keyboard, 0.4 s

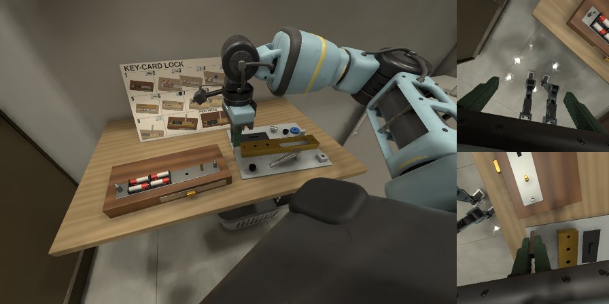R 20 296 361, 0 100 1, -26 -1 96, 7. L -292 167 22, 0 100 0, 76 0 65, 110. Base. Head -40 43. Camera 450, 0 69 73, 100 0 0

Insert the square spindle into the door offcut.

R> a88 f9 s19 q2 x7
